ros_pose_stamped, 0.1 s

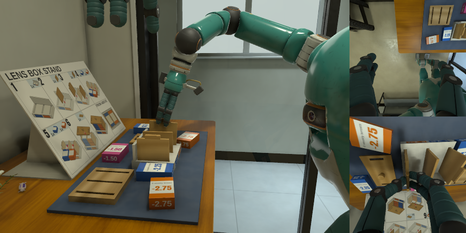R 537 -87 857, 30 9 -95, -10 99 6, 0, tips 0 -9 145, 12 8 146, -12 8 146. L 454 340 1102, 0 0 -100, 0 -100 0, 126, tips 0 75 145, 12 -74 147, -12 -74 147. Base. Camera 334 663 1070, 21 -94 -25, -98 -22 -1
right_pose: {position: {x: 0.5367, y: -0.0870, z: 0.8565}, orientation: {x: -0.044, y: 0.986, z: 0.037, w: 0.155}}
right_gripper: {position: 0.0000}
right_thumb: {thumb_x: 0.0000, thumb_y: -0.0089, thumb_z: 0.1447}
right_index: {index_x: 0.0115, index_y: 0.0079, index_z: 0.1461}
right_middle: {middle_x: -0.0115, middle_y: 0.0075, middle_z: 0.1464}
left_pose: {position: {x: 0.4536, y: 0.3398, z: 1.1017}, orientation: {x: -1.000, y: -0.001, z: 0.000, w: 0.000}}
left_gripper: {position: 0.1261}
left_thumb: {thumb_x: 0.0000, thumb_y: 0.0751, thumb_z: 0.1454}
left_index: {index_x: 0.0115, index_y: -0.0741, index_z: 0.1465}
left_middle: {middle_x: -0.0115, middle_y: -0.0741, middle_z: 0.1465}
base: {forward: 0.0000, left: 0.0000, turn_left: 0.000}

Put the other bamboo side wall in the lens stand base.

right_pose: {position: {x: 0.5402, y: -0.0868, z: 0.8484}, orientation: {x: -0.043, y: 0.990, z: 0.037, w: 0.129}}
right_thumb: {thumb_x: 0.0000, thumb_y: 0.0198, thumb_z: 0.1269}
right_index: {index_x: 0.0115, index_y: -0.0138, index_z: 0.1342}
right_middle: {middle_x: -0.0115, middle_y: -0.0158, middle_z: 0.1331}
left_pose: {position: {x: 0.4538, y: 0.3399, z: 1.1016}, orientation: {x: -1.000, y: -0.001, z: 0.000, w: 0.000}}
